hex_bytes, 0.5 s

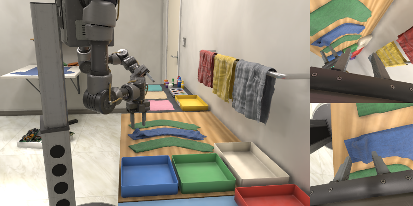R -79 470 1239, 0 100 0, 88 0 48, 50. L -32 316 1505, 60 50 -63, 73 -67 16, 50. Base. Camera 537, 0 28 96, 100 -1 0

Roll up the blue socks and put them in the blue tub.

7FC7F39C980F7E37FF6568008008008008008008B7800800800
